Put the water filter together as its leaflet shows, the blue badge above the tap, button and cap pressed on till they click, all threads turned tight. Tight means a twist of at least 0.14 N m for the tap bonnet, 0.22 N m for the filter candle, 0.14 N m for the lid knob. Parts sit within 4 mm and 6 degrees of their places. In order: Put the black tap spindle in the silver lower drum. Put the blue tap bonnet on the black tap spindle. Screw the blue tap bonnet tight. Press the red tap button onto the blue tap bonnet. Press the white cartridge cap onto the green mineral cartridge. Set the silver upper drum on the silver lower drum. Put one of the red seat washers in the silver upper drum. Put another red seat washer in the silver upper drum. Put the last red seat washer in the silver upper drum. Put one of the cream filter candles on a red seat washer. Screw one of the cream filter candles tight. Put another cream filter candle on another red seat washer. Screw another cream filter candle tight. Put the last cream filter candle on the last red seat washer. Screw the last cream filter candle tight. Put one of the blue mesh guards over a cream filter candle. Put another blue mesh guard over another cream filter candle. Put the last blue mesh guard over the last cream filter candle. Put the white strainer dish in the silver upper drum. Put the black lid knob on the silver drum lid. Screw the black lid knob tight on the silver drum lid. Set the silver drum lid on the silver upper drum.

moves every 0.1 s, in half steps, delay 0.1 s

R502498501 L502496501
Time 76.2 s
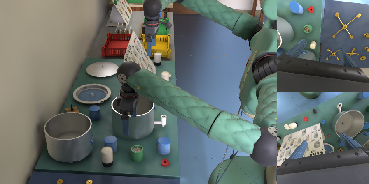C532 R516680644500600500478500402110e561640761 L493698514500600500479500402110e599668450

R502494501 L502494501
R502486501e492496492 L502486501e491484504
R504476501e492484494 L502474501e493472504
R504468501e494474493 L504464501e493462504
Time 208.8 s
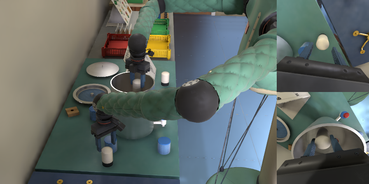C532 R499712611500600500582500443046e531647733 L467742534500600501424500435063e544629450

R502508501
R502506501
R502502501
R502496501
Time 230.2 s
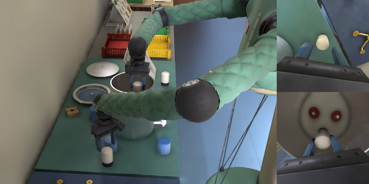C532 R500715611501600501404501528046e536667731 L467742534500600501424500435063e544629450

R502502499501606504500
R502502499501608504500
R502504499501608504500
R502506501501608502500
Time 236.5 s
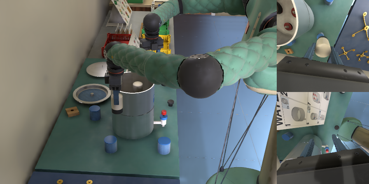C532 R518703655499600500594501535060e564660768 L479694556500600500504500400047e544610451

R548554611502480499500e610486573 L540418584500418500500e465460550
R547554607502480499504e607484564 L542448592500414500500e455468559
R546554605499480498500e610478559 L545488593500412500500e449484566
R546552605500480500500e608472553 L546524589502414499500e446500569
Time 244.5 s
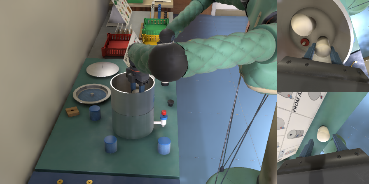C532 R540742707500600500576500564064e621650797 L499714591500600499556499417046e524612476

L499500496501606502500
L499500498501606502500e496498507
L499500498501610502500
L499500498501608502500e495496510
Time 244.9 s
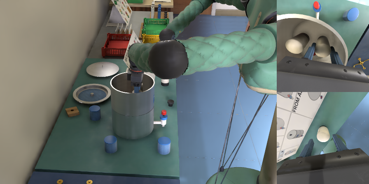C532 R540742707500600500576500564064e621650797 L499714591499600500478499402046e524611476

L499500498499606502500
L499500498499608502500e495496510
L499500498499608502500
L499500498499608502500e495496510
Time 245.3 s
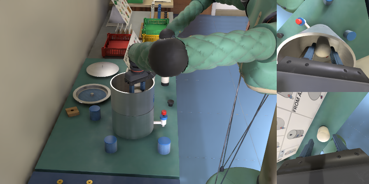C532 R540742707500600500576500564064e621650797 L499714591499600500420499440046e524609477

L500500500499608502500
L500500500499608502500e492496515
L500500500501608502500
L500500500501608502500e493498512
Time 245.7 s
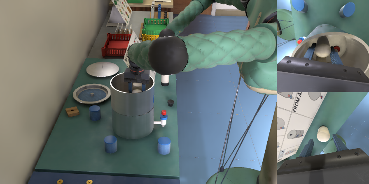C532 R540742707500600500576500564064e621650797 L499714591500600501403499526046e524608477

L502500499501606502500
L502500501501608502500e493500512
L502500501501606502500
L502500501501608502500e493500512
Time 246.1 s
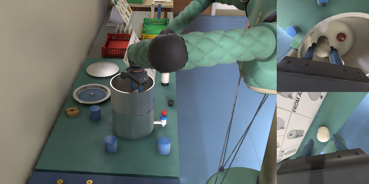C532 R540742707500600500576500564064e621650797 L499714591500600501443499582046e524606478

L502500499501608502500
L504500499501610502500e495500510
L504500499501608502500
L504498499501608502500e493502512
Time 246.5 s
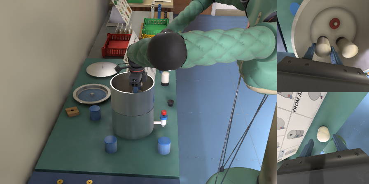C532 R540742707500600500576500564064e621650797 L499714591501600500530499596046e524605479

L504498499501608502500
L504498499501600502500e495500510
L504496499501564502500
L504496499501524502500
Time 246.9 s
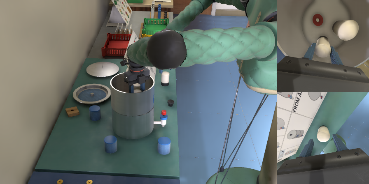C532 R540742707500600500576500564064e621650797 L499714591501600500588499547046e523604479

hold
hold
L504498499501500502510
hold
hold
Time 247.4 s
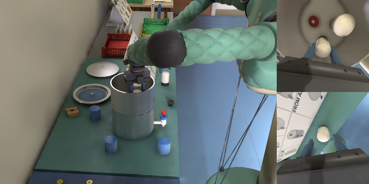C532 R540742707500600500576500564064e621650797 L499714591501600500593499537046e523604480

hold
L501498498501492502500
L501498498500454500500
L501498498502414499500e497506503
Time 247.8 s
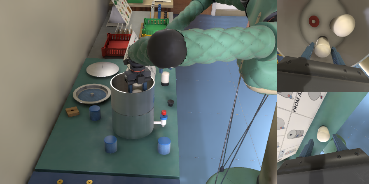C532 R540742707500600500576500564064e621650797 L500714591500600500590500543056e523604479

L501498498502396499500
L501496498500392500500
L501498498500390500500e495510506
L502498499501390502500
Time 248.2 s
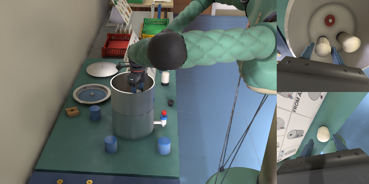C532 R540742707500600500576500564064e621650797 L499714591500600500535499594056e524606478

L502496499501388502500e495508506
L503498497502388499500e497508503
L501496498502390499500
L501498498502390499500e495512506
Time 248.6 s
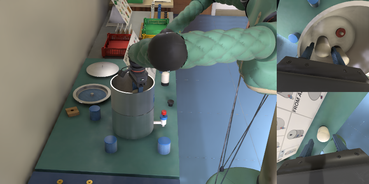C532 R540742707500600500576500564064e621650797 L499714591499600501455499589056e524606478

L502498499500390500500
L504498499500390500500e494510508
L504498499502390499500
L501498498502390499500e497510503
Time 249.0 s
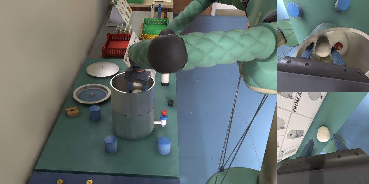C532 R540742707500600500576500564064e621650797 L499714591499600501407499537056e524607478

L501498496500390500500
L501496498500390500500e494510508
L504498499502392499500
L504498499502392499500e495512506
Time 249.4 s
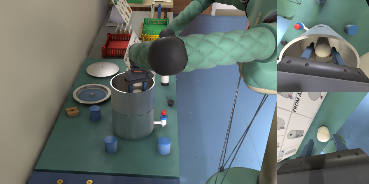C532 R540742707500600500576500564064e621650797 L499714591499600500415499448056e524609477

L503498497500390500500
L501496498500390500500e494512508
L501498498502390499500
L503498497502398501500e498512501
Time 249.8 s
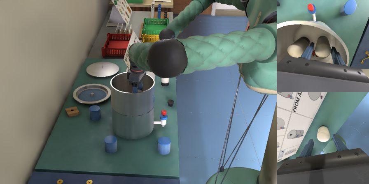C532 R540742707500600500576500564064e621650797 L499714591499600499469499405056e524610477

L503498497500436500500
L502496499500478500500
hold
L502498499500500500480
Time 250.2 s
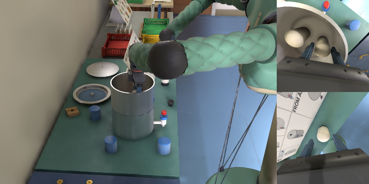C532 R540742707500600500576500564064e621650797 L500714591499600499518499402056e524611476

hold
hold
hold
L501498498501508502500
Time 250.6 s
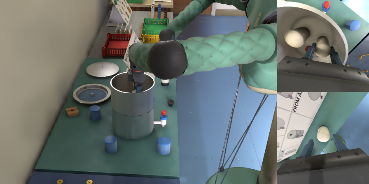C532 R540742707500600500576500564064e621650797 L500714591499600499518499402046e524611477

L501500498500546500500
L501500498500586500500e495498510
L501500498500608500500
L502500499500608500500e495496510
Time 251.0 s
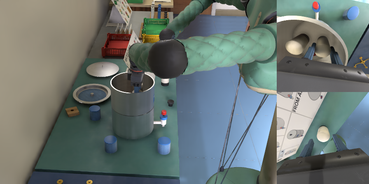C532 R540742707500600500576500564064e621650797 L500714591499600500476499403046e524611477

L502500499500610500500
L502500499498610501500e493498512
L502500499498610501500
L502500499498610501500e493496512
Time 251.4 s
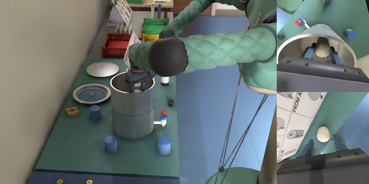C532 R540742707500600500576500564064e621650797 L499714591499600501412499452046e524609477

L504500499499612502500
L504500499499612502500e493496512
L504500499499612502500
L502500499499612502500e492496515
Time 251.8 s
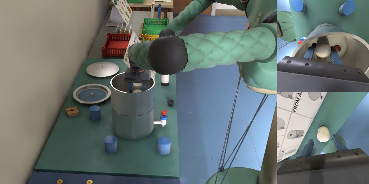C532 R540742707500600500576500564064e621650797 L499714591500600501402499521046e524608477

L504500499499610502500
L504500499499608502500e493498512
L504500499499610502500
L504500499501610502500e495500510
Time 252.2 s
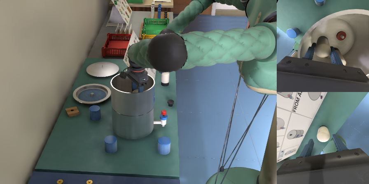C532 R540742707500600500576500564064e621650797 L499714591500600501458499591046e524606478

L504500499501610502500
L504500499501610502500e493500512
L503500497501608502500
L503500497501610502500e495500510
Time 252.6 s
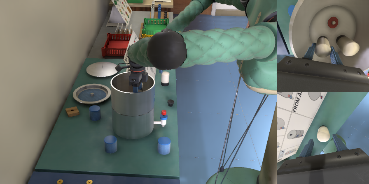C532 R540742707500600500576500564064e621650797 L499714591501600501528499596046e524605479

L503500497501612502500
L503498497501602502500e495500510
L503498497501564502500
L503498495501526502500
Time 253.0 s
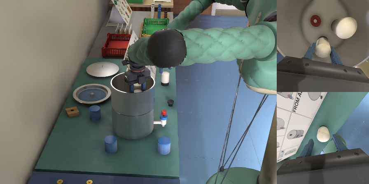C532 R540742707500600500576500564064e621650797 L500714591501600500588499547046e523604480

hold
hold
L501498498
L501498498501498502511
hold
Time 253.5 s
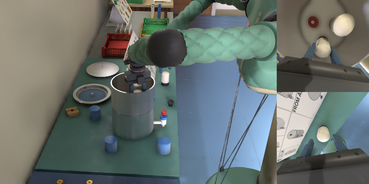C532 R540742707500600500576500564064e621650797 L500714591501600500593499536046e523604480

hold
hold
L502498499500492500500
L502498499500454500500
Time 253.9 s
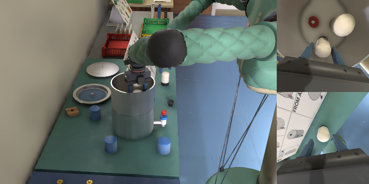C532 R540742707500600500576500564064e621650797 L500715591500600500593500538057e523604479

L501498498500414500500e495508506
L501498498500394500500
L501496498500390500500e495508506
L501498498502390499500
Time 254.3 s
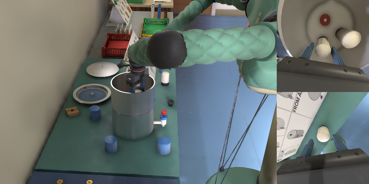C532 R540742707500600500576500564064e621650797 L500715591500600500561500579057e523605479

L501498498502390501500e498508501
L503498497500390500500
L502496499500390500500e494508508
L502498499502390499500
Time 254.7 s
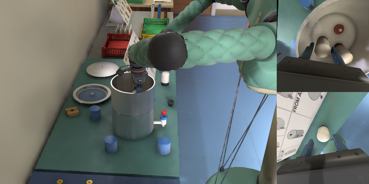C532 R540742707500600500576500564064e621650797 L500715591500600501473499596057e524606478

L502496499502392499500e497510503
L503498497500392500500
L501498498500390500500e494508508
L501498498502390499500
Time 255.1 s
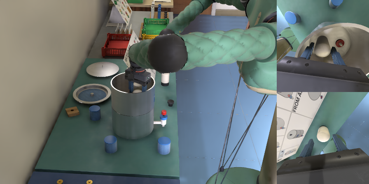C532 R540742707500600500576500564064e621650797 L500714591499600501412499547057e524607478

L501498498502390499500e495510506
L503498497500390500500
L502496499500390500500e494510508
L503498497500392500500
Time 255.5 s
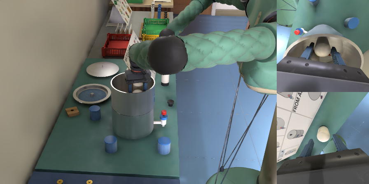C532 R540742707500600500576500564064e621650797 L500714591499600500406499467057e524608477

L501498498502390499500e497512503
L501498498502390499500
L502496499500390500500e495512504
L504498499500390500500
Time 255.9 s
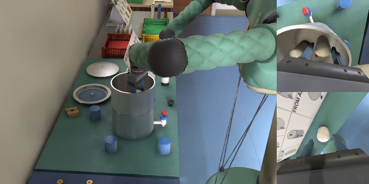C532 R540742707500600500576500564064e621650797 L499715591499600500451499413057e524610477

L503498497500398500500e495512506
L501498498502436499500
L502496499502478501500
hold
